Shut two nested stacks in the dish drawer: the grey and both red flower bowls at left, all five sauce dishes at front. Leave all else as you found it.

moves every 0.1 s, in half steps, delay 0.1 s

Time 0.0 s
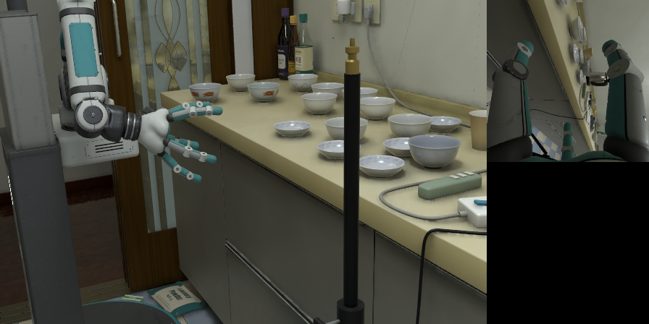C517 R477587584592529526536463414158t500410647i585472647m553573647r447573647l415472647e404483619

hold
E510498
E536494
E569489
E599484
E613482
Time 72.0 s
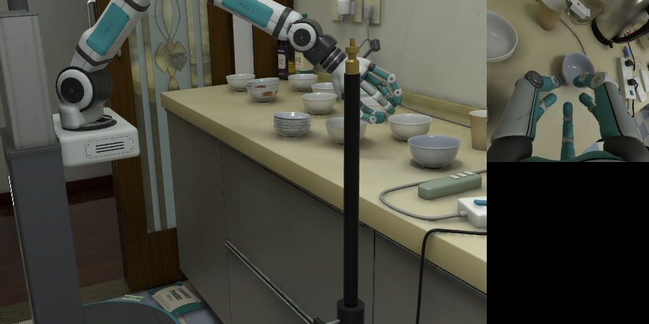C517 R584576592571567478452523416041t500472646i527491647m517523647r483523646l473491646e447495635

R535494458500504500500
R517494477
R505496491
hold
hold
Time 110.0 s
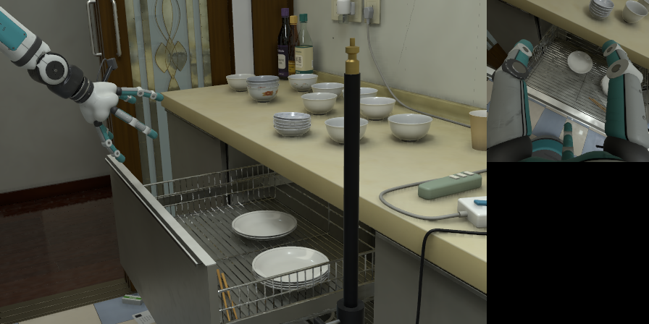C517 R433582610558564550516551416158t500409647i585472647m552573646r448573646l414472647e339476527

R496470494496500505500
R496458494495500507500
R496454494494500506500
R496458494494500506500
R498468495496500505500
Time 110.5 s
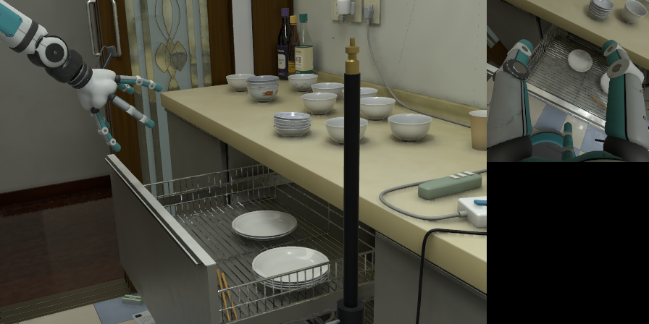C517 R432575609555568548514549414158t500409647i585472647m552573646r448573646l414472647e334476522

R499480497
R501490498
hold
hold
hold
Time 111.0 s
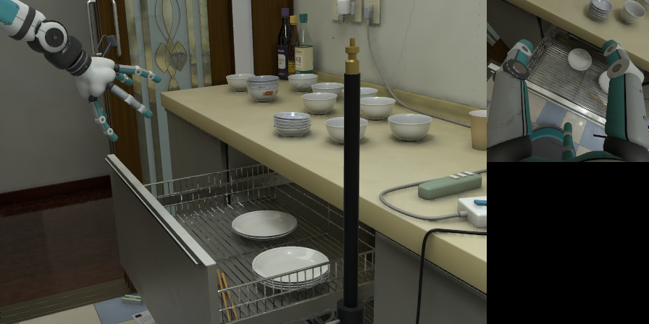C517 R432570608553570547513548413158t500409647i585472647m552573646r448573646l414472647e331477520

B502502500
B505506500
B509511500
B513517500
B518522500
B522527501
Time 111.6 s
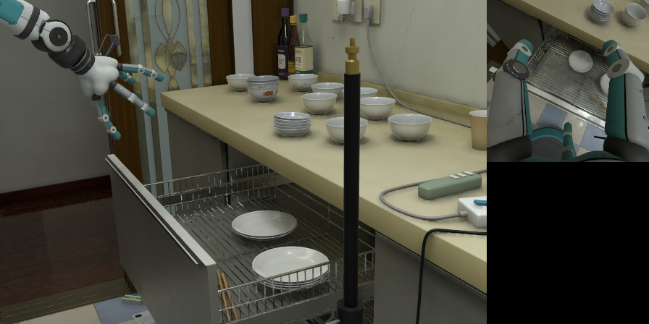C517 R433570613554570547513548413158t500409647i585472647m552573646r448573646l414472647e333477526

B525531501
B528536500
B532540500
B535544501
B538547501
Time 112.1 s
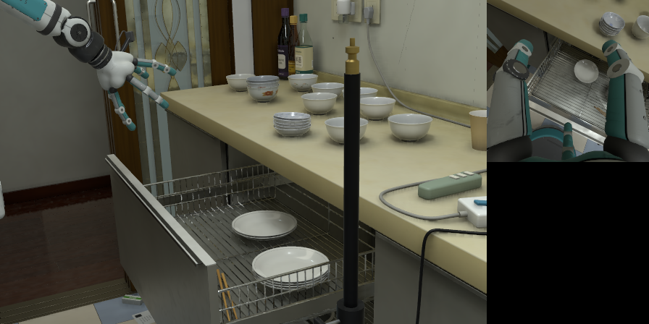C517 R439570636553570547513548413158t500409647i585472647m552573646r448573646l414472647e339477548

B540549500
B542552500
B543554501
B544556501
B545556501
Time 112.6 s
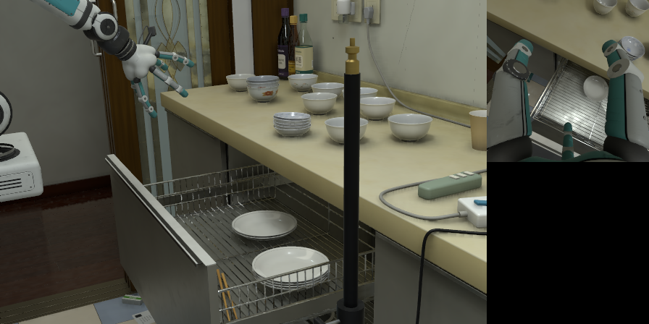C517 R448570670553570547514548413158t500409647i585472647m552573646r448573646l414472647e348477581

B546557501
B546557501
B546556500
B545555500
B543554501
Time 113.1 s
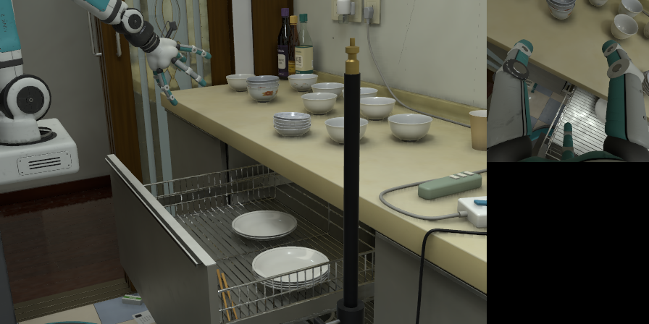C517 R458570709553570547514548413158t500409647i585472647m552573646r448573646l414472647e358477620

B541552501
B539549500
R500498496 B537546500
B534543501
B531539501
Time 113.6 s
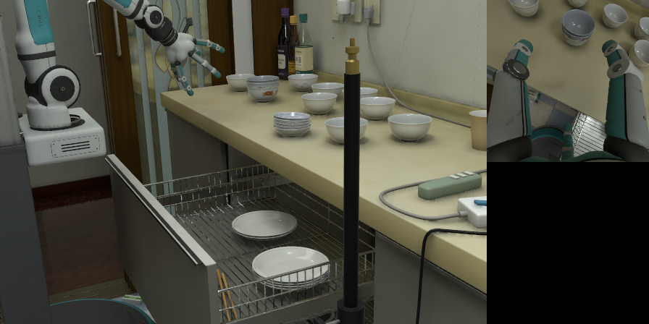C517 R467570743553570547514548413158t500409647i585472647m552573646r448573646l414472647e367477654

B528535500
B525530500
B521525500
B516520501
R500496496500500500500 B512516500
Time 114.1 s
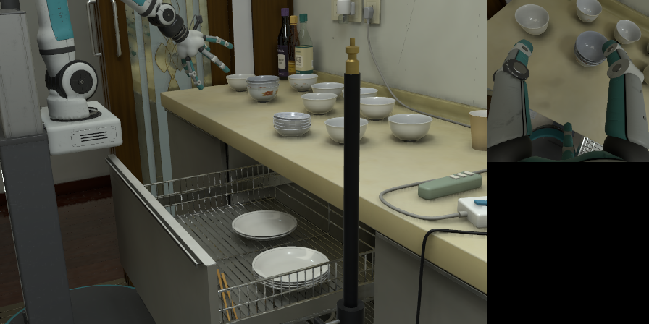C517 R472570766553571547514548413158t500409647i585472647m552573646r448573646l414472647e373477676

B508511500
R499498497 B504505500
hold
hold
hold
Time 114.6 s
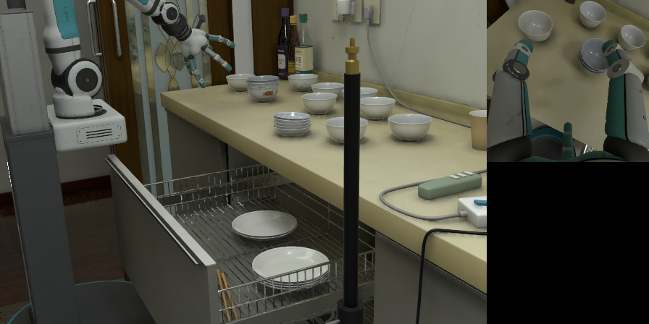C517 R474570771553571547514547413158t500409647i585472647m552573646r448573646l414472647e374477682

hold
R514500503495500502500t500501500m500499500r501499500l501501500
R530502505489498507500t500505500i496501500m498496500r503496500l505502500
R546506508481496510500t500508500i493503500m495493500r504493500l507502500
R556506510478494513500t500510500i491503500m494492500r505492500l509503500
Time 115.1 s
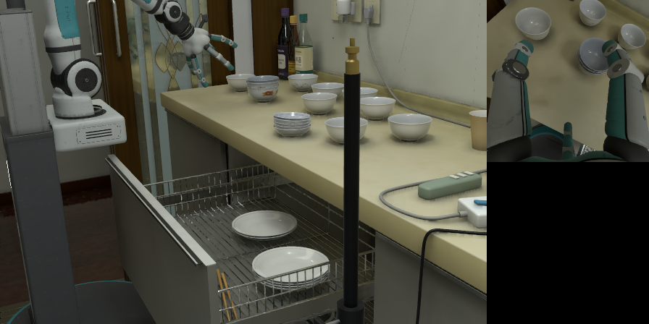C517 R476570772551574545514544411158t500411647i584472647m552571647r449571647l416473647e377476685

R560506511475494516500t500509500i496501500m497496500r503496500l503501500
R560506511474492518500t500501500i496501500m497497500r503497500l503501500
R555506512474490518500t500499500i497501500l503501500
R553506511476490519500t500500499
R552506511476490519500t500502500i501500500m500499500l500500499
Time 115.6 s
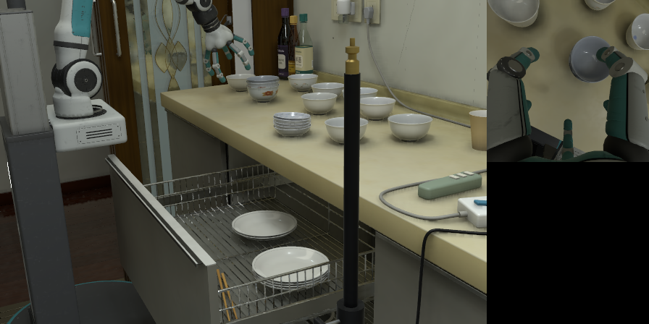C517 R491573775536589528515525404141t500420647i575476647m545563647r455563647l425476647e395478699

R550506510477488521500t500505501i493503501m495492501r505492501l507502501
R552506511479488522500t500501500i500500499m500499500r500499500l500500499
R555508512479490522500t500503500i497501500m498497500r502497500l504501500
R557508513482490521500t500499499i502499499m502504499r498503499l498499499
R555508512484490520500
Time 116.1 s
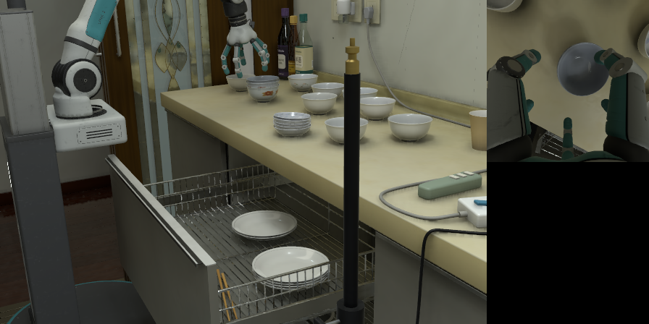C517 R505576778515598511522507403133t500424647i572477647m543559647r457560647l429477647e416488714

R546506508487492517500r498503500
R533504504491494512500m501501500
R519500501495496507500
R506498500
hold
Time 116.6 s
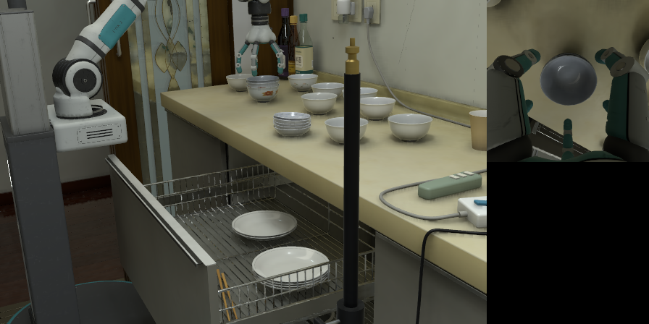C517 R516578781500600500528500404138t500423646i573476647m545562646r455562647l427476646e432502723

R501498498
hold
hold
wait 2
R497496497
hold
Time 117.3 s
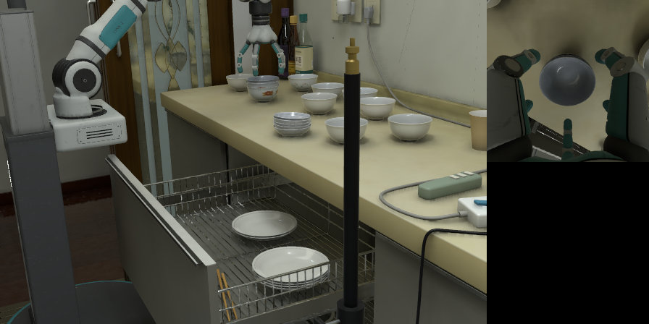C517 R516578781500600500528500404138t500423646i573476647m545562647r455562647l427476646e432503723

hold
hold
R500514496
R498532495
R497544497
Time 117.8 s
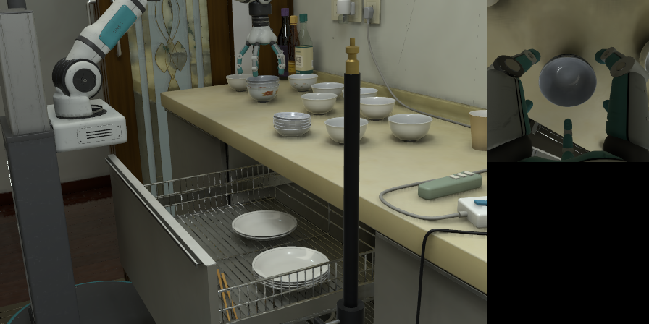C517 R516580781500600500528500404138t500423646i573476647m545562647r455562647l427476646e432502723

R499546497
R501544498
R499536497
R499528497500500500500
R499522497
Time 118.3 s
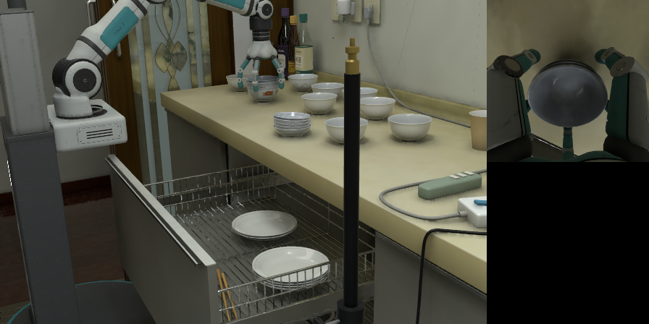C517 R516592781500600500528500404138t500423646i573476647m545562647r455562647l427476646e434504724

R499512497
hold
hold
Rt500503500i498501500m499498500r501499500l502501500
Rt500507500i495502500m497495500r503496500l505502500
Rt500510500i492503500m495493500r505493500l509503500
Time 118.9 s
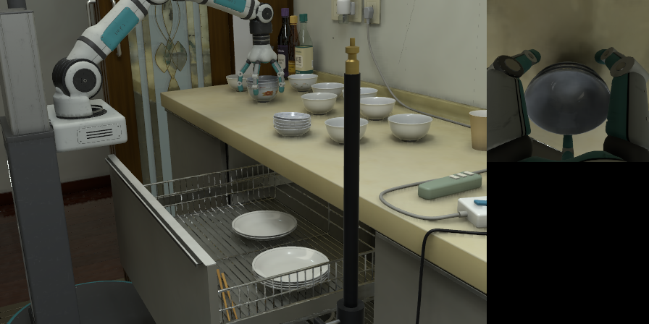C517 R516594781500600500528500404136t500425646i572477646m544561647r455562647l428477646e434505725

Rt500510500i490503500m494492500r506492500l510503500
Rt500507500i489503500m494491500r506491500l511504500
Rt500505500i489503500m493491500r507491500l511504500
Rt500504500i489504500m493491500r507491500l511504500
Rt500506500i500501500m497496500r506491500l505502500
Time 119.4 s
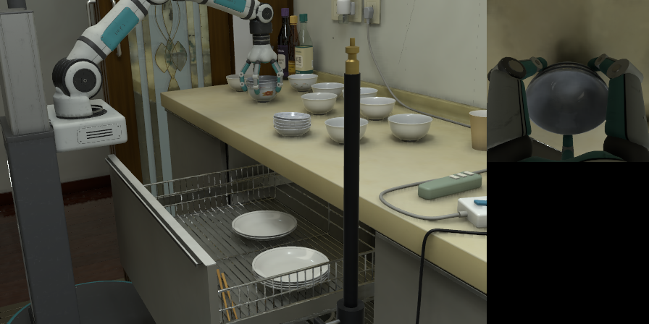C517 R516594781500600500528500404108t500437646i558481646m536549646r464550647l443482646e434505725

Rt500496500i499500500m499499500r500499500l501500500
Rt500505501i485504499m491488499r508489499l515504499
Rt500516499i471509495m483476495r516478495l528509495
Rt500525497i463512491m478469491r522471491l537512491
hold
Ri463511491
hold
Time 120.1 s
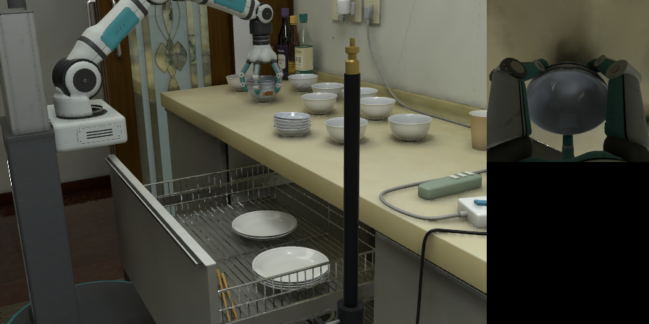C517 R516594781500600500528500404101t500439646i557482646m534547647r467546647l445482646e434505725

Rm479470490l535512490
hold
R499494497
R498476495
R492456486500502500500
R480450463500506500500
R466458436500510500500
R457468416500512500500
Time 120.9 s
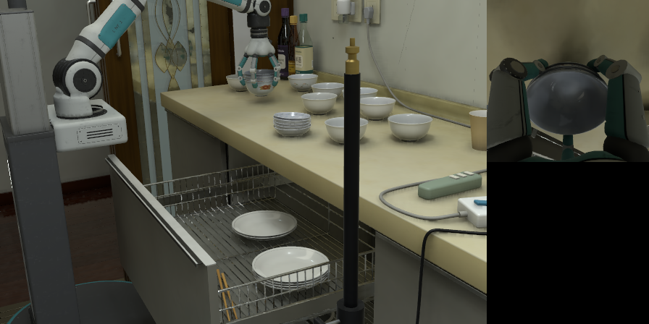C517 R513587775500600500525500403101t500439646i557482646m534547647r467546647l445482646e431501722

R449476407500514500500
R448482404500516500500
R448484404500518500500
R446486403500518500500
R446488403499520502500
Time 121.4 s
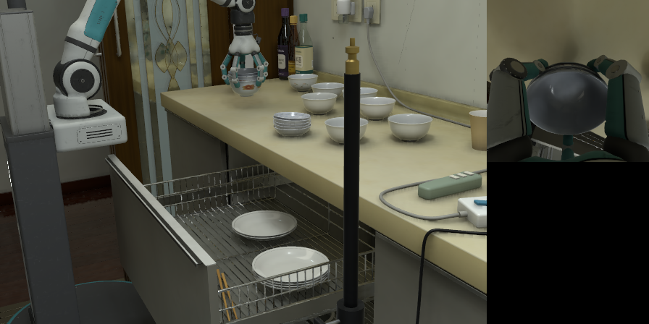C517 R500583751500600500511500401101t500439646i557482646m534547647r467546647l445482646e416486707

R446492403499520502500
R446496403500522500500i463510491r520471491l535511491
R444498403498524499500
R444502405497524501500
R444506405499526502500
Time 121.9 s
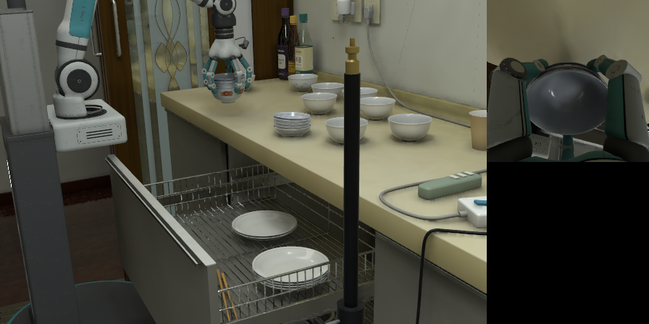C517 R485583725501600500490500400101t500439646i557482646m534547647r467546647l445482646e399478695

R445510405500528500500
R449518407500530500500
R454528406499530502500
R459542408497532501500
R466552413497534501500
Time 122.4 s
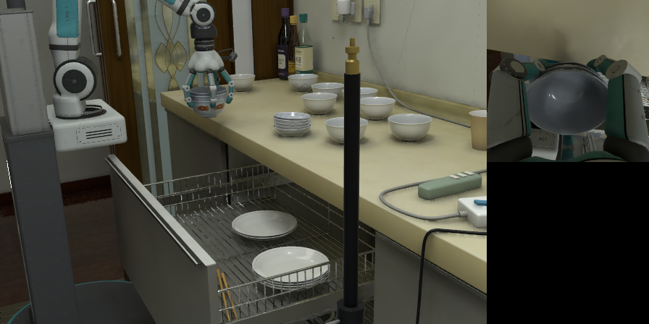C517 R472589700500600501464501407101t500439646i557482646m534547647r467546647l445482646e384476688

R473560417498532499500i462509491m480469490
R480568420500530500500
R485576426500530500500
R490582430497528501500
R493584433497526501500
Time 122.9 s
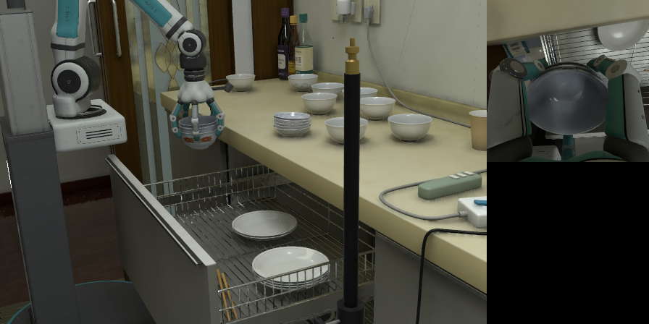C517 R466608678500600501438501422101t500439646i557481646m534546647r467546647l445482646e389477687

R493584438498524499500
R495586449498520499500
R497588461498516499500
R499586474498510499500
R499584485500506500500
